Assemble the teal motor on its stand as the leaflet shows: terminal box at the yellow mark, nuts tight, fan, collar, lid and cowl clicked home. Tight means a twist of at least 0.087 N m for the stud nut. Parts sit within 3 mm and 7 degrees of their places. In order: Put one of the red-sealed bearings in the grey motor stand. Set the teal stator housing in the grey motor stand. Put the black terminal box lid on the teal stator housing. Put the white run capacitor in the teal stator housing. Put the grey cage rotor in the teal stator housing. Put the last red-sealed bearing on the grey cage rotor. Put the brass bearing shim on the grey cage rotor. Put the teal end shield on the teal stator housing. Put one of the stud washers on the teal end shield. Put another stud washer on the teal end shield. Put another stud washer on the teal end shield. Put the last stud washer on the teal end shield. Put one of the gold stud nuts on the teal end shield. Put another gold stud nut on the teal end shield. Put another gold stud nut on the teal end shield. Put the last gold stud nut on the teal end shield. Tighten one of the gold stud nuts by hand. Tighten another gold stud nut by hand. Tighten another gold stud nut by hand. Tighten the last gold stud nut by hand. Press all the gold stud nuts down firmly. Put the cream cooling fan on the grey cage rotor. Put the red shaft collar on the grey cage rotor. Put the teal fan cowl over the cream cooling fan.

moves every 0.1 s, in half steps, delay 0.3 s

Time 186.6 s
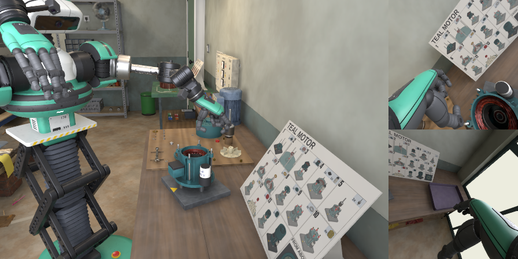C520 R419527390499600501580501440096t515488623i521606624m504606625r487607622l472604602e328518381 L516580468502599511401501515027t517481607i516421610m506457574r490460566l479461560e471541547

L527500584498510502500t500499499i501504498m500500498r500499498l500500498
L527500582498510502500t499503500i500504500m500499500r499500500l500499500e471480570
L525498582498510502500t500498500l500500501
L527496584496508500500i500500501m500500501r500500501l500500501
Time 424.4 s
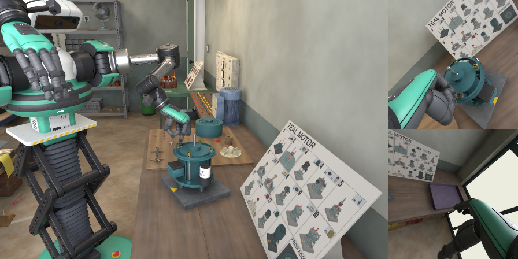C520 R420527390499600500580501440096t515488623i521606624m504606625r487607622l472604602e328518381 L486588464500600501400500504000t521456580i517450625m506456574r490460567l478461560e472524549

L484500499i501504499
L489498515i500501500
L494500526
L500500532i499499500
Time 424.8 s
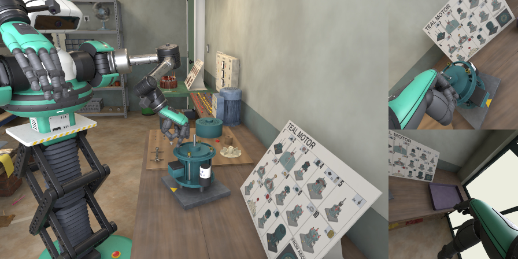C520 R419527390499600501580501440096t515488623i521606624m504606625r487607622l472604602e328517381 L485588459500600501400500504000t521456580i518452624m506456574r490460567l478461560e472523543

L508500537i499498501
L514498529i499497501
L518500507i499493502
L513500485i499497501
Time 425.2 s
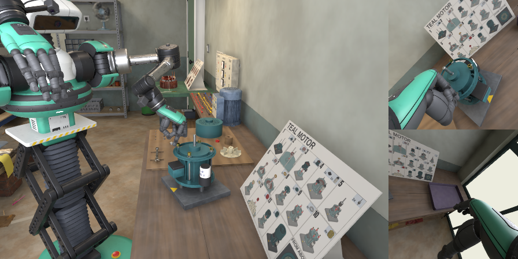C520 R419528389499600501580501440096t515488623i521606624m504606625r487607622l472604602e328518381 L483588463500600501400500505000t521457580i518457623m506456574r490460567l478461560e472524547

L506500472i500499501
L500500468i500501500
L492500471i500502499
L485500481i501504499
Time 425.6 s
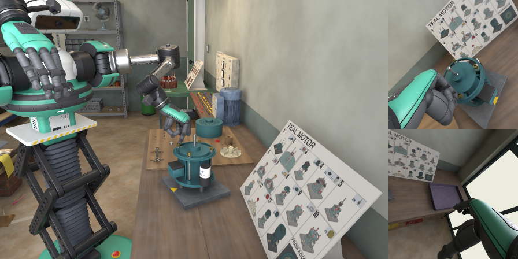C520 R420527390499600500580501440096t515488623i521606624m504606625r487607622l472604602e328518381 L486588464500600501400500504000t521456580i517450625m506456574r490460567l478461560e472524549

L484500499i501503499
L489498515i500499500
L494498526e498494524
L500500530e498496530
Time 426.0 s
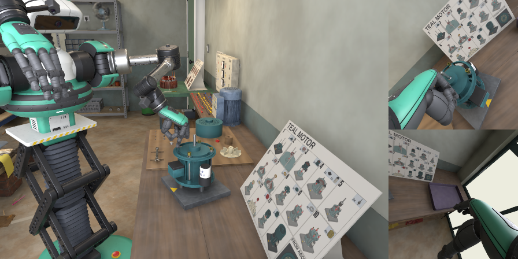C520 R419527390499600501580501440096t515488623i521606624m504606625r487607622l472604602e328518381 L485588459500600501400500504000t521456580i517453624m506456574r490460567l478461560e472524543

L508500535e498500534
L514500527e498498528
L518502507
L513500487
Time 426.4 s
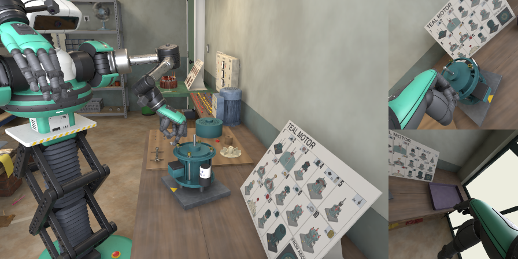C520 R419527389499600501580501440096t515488623i521606624m504606625r487607622l472604602e328518381 L483588463500600500400500505000t521456580i518457622m506456574r490460567l478461560e472524547

L506498472
L498500468i499497501
L492500469i500498501
L485500479
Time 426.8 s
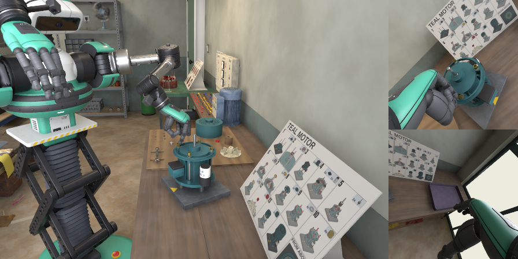C520 R420527390499600500580501440096t515488623i521606624m504606625r487607622l472604602e328518381 L487588464500600501400500504000t521456580i517451625m506456574r490460567l478461560e472524549

L486498497
L489498515i501505498
L494498526
L500500532i500505498
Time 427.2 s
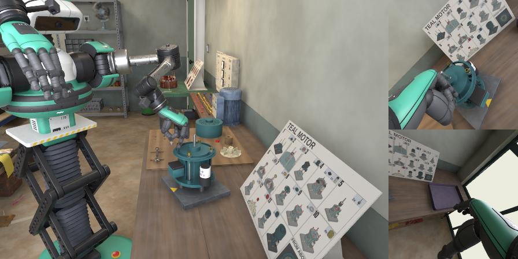C520 R419527390499600501580501440096t515488623i521606624m504606625r487607622l472604602e328518381 L484588459500600501400500504000t521456580i517447626m506456574r490460567l478461560e472524543

L505502538i500505499
L511502541
L514502533i499504499
L517502521e500496500
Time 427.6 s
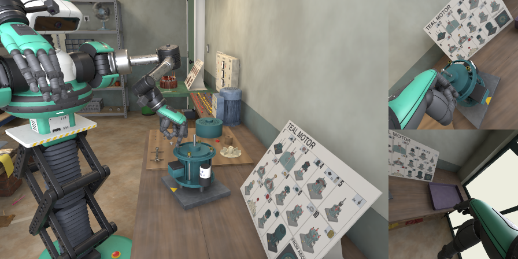C520 R419528388499600501580501440096t515488623i521606624m504606625r487607622l472604602e328518381 L484588460501600499400501506000t521456580i518449625m506456574r490460567l478461560e472524546

L513500509i499501499e501494488
L508498501i498498501e501496482
L498498494i498497501e501496482
L493498491
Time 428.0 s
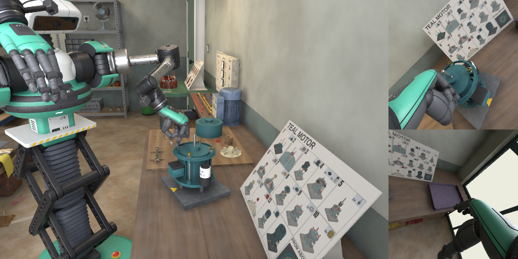C520 R419528389499600501580501440096t515488623i521606624m504606625r487607622l472604602e328518381 L485589460500600499400500506000t521456580i519457623m506456574r490460567l478461560e472524547

L488500499
L487500513i498498501
L492500524i499498501
L502500532i499496501
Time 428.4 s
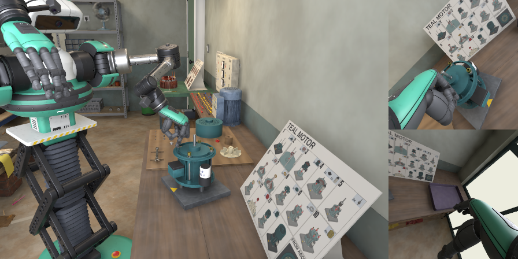C520 R420527391499600500580501440096t515488623i521606624m504606625r487607622l472604602e328517381 L485588459500600500400500504000t521456580i518455624m506456574r490460567l478461560e472524544

L508498535
L514498527i498492503
L516500505
L513502485i500499500
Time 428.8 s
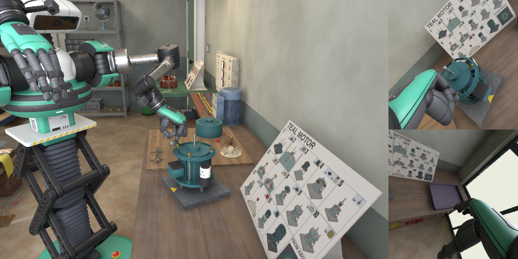C520 R419527389499600501580501440096t515488623i521606624m504606625r487607622l472604602e328518381 L483588463501600501400501504000t521456580i518458622m506456574r490460567l478461560e472524547

L506500472i500502499
L500498470
L492498471i500501500
L485500481i501503499
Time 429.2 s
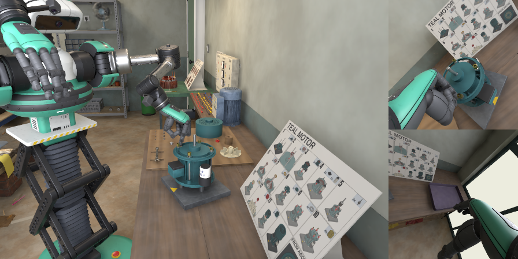C520 R420527390499600500580501440096t515488623i521606624m504606625r487607622l472604602e328518381 L486589464500600501400500504000t521456580i517450625m506456574r490460567l478461560e472524549

L484500497i501503499e500496496
L489500513i500503499e499492512
L494500526i500503499
L500500532
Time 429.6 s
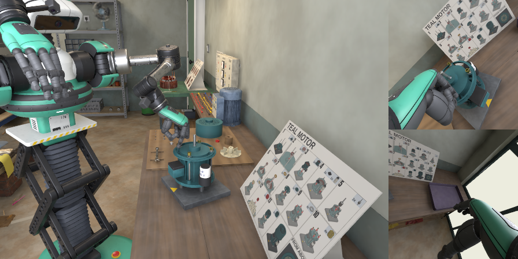C520 R419527390499600501580501440096t515488623i521606624m504606625r487607622l472604602e328518381 L485589459500600501400500504000t521456580i517450625m506456574r490460567l478461560e472524543

L507500539i500501500
L512498531
L511500517i499496502
Li499497501
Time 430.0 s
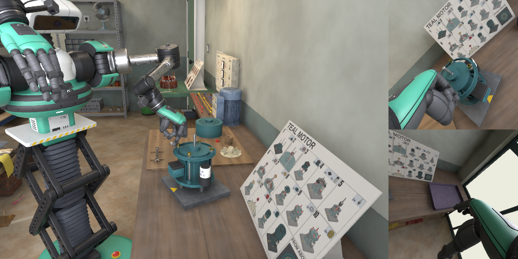C520 R419528389499600501580501440096t515488623i521606624m504606625r487607622l472604602e328518381 L483589463500600501400500505000t521456580i518459622m506456574r490460567l478461560e472524547

hold
hold
hold
hold
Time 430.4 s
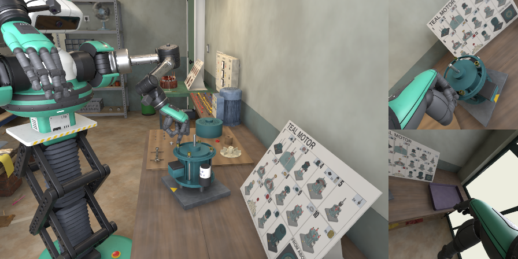C520 R420527390499600500580501440096t515488623i521606624m504606625r487607622l472604602e328518381 L485589466500600500400500504000t521456580i517453624m506456574r490460567l478461560e471524551

L500498504
hold
hold
L500500500
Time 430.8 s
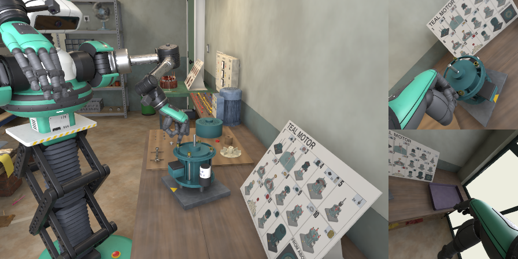C520 R419527390499600500580501440096t515488623i521606624m504606625r487607622l472604602e328518381 L485589466500600501400500504000t521456580i517452625m506456574r490460567l478461560e471524551

hold
hold
L505498490
L507498480
L506498474
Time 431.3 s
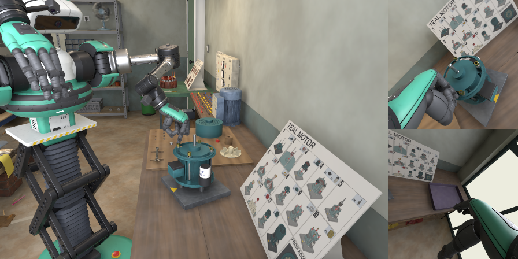C520 R419527390499600501580501440096t515488623i521606624m504606625r487607622l472604602e328518381 L485589467500600501400500504000t521456580i517452625m506456574r490460567l478461560e471524551

L500498470i500501500
L492500469
L485500477
L482500495
